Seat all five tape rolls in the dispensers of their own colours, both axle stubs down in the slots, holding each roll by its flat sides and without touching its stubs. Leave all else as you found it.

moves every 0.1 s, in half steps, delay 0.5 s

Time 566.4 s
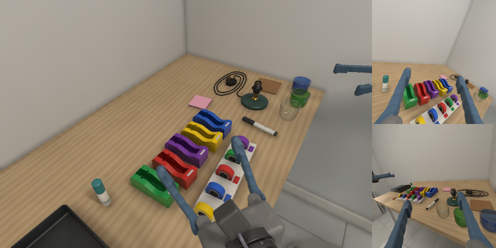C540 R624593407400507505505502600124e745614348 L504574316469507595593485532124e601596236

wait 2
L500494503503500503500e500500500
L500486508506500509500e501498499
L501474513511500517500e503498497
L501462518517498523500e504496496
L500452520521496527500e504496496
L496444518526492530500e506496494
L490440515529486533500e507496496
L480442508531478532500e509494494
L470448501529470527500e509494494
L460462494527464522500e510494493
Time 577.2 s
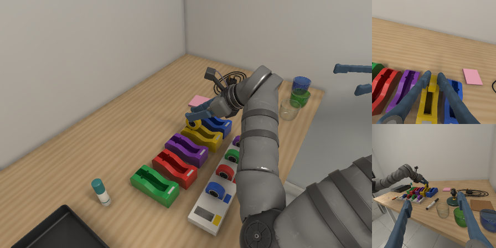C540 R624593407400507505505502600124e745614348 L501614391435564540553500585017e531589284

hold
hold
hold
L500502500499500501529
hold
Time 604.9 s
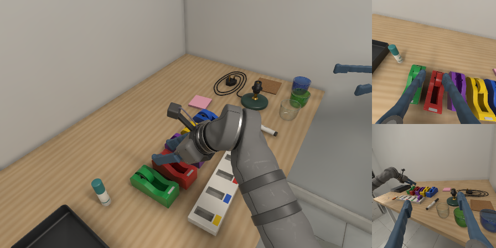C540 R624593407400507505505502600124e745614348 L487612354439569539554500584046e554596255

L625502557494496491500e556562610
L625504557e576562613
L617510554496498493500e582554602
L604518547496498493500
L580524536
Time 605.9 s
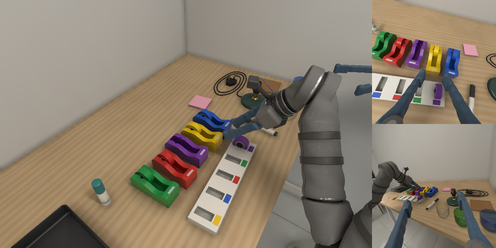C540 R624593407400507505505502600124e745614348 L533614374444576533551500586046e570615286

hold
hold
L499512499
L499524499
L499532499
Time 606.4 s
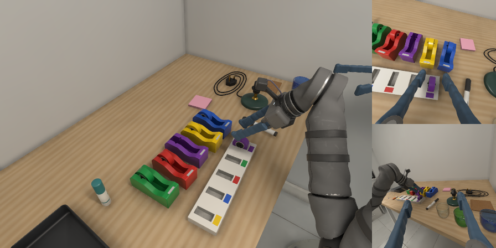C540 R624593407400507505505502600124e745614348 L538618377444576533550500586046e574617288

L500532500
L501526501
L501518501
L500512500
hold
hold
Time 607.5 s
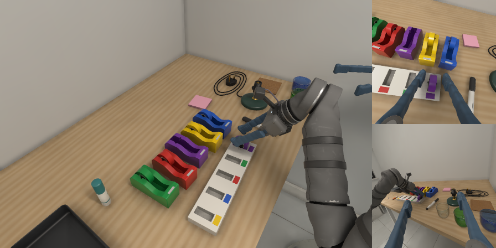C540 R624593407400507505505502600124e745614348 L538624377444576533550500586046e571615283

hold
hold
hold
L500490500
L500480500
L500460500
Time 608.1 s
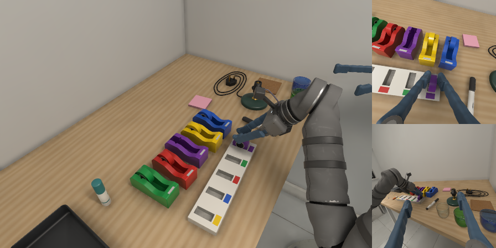C540 R624593407400507505505502600124e745614348 L538624377444576533550500586017e571615283

L496446499
L479430501501500501500
L455424499501502504500
L419438500504504507500
L391458500506504511500
L368478500507506513500
L360488499508506514500e382434419
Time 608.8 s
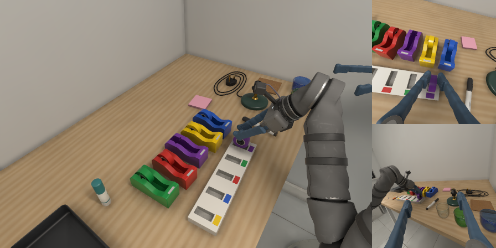C540 R624593407400507505505502600124e745614348 L538619377445576533551500586017e573616286

L357494499510508513500e397430414
L360498499510508513500e416432420
L371502500510508513500e434440430
L388506500508506511500
L418512499
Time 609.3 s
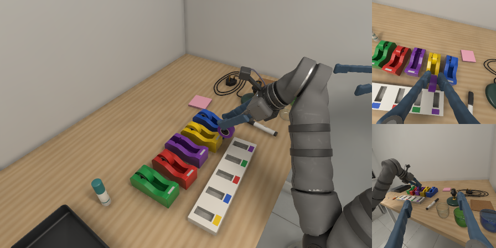C540 R624593407400507505505502600124e745614348 L523608377442573535552500585017e564613289

L443516499
L470514498
L486508500
hold
hold
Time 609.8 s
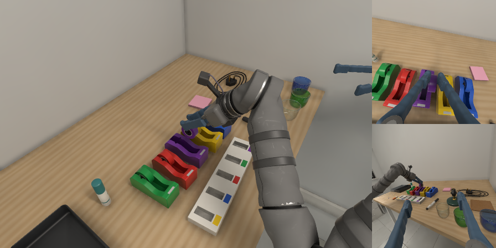C540 R624593407400507505505502600124e745614348 L496608377438566542556500583017e547600275

hold
L500512500
L500522500
L500532500
L500534500
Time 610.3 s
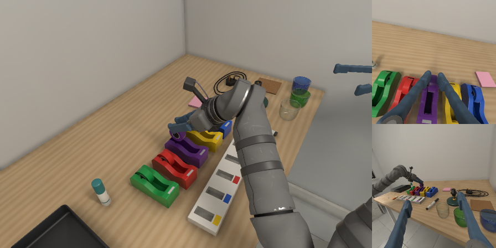C540 R624593407400507505505502600124e745614348 L489610377437564543557500582017e545598272

L500534500
L500532500e513508493
L500530500e514508495
L500526500
L500520500
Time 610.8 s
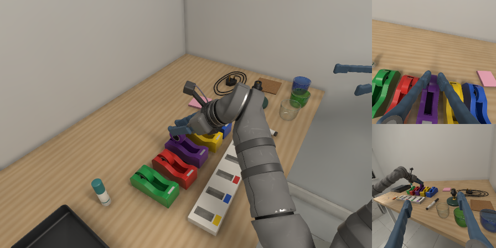C540 R624593407400507505505502600124e745614348 L489614377437565543557500582017e545598271

hold
hold
hold
L500502500500500500529
hold
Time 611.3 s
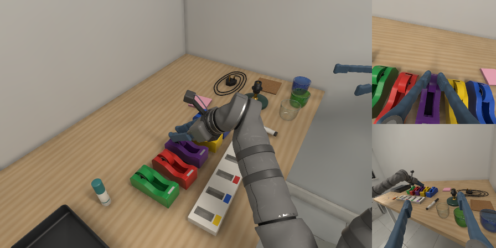C540 R624593407400507505505502600124e745614348 L488620377437564543557500582017e548599270

hold
hold
hold
hold
L500498500
L500488500
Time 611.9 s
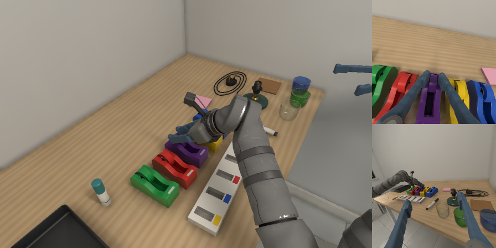C540 R624593407400507505505502600124e745614348 L489621377437564543557500582036e548599269

L501476501
L506456497
L516440490
L534426475e500498494
L553422463e510502487
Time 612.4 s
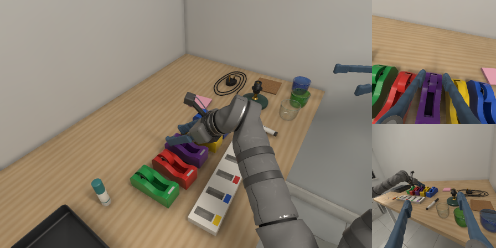C540 R624593407400507505505502600124e745614348 L489620377437564543557500582046e548599269

L560428456e519506482
L560442456e520506483
L549456464e516506487
L536470474e511506492
L521482485e507504496
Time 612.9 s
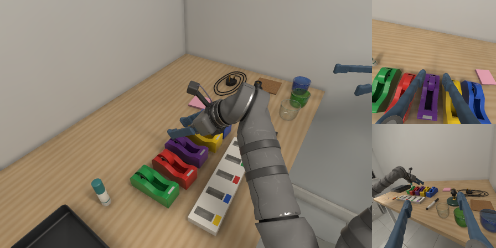C540 R624593407400507505505502600124e745614348 L493609374437564544557500582046e547598269

hold
hold
hold
hold
hold
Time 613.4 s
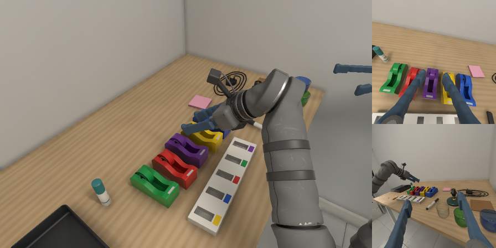C540 R624593407400507505505502600124e745614348 L502600367437564544557500582046e550599266

hold
hold
hold
hold
hold
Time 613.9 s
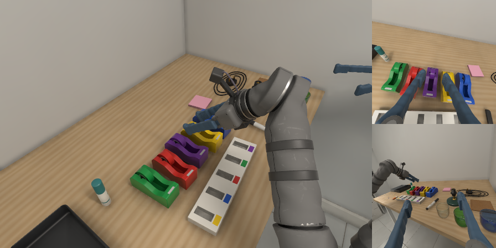C540 R624593407400507505505502600124e745614348 L503599367437564544557500582046e550599266

hold
hold
hold
hold
hold
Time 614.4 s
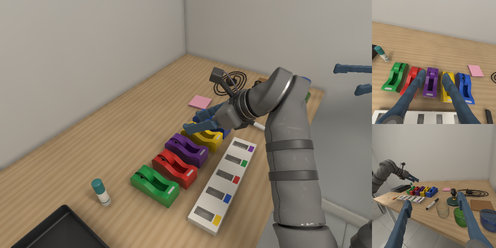C540 R624593407400507505505502600124e745614348 L503599367437564544557500582046e550599266

done
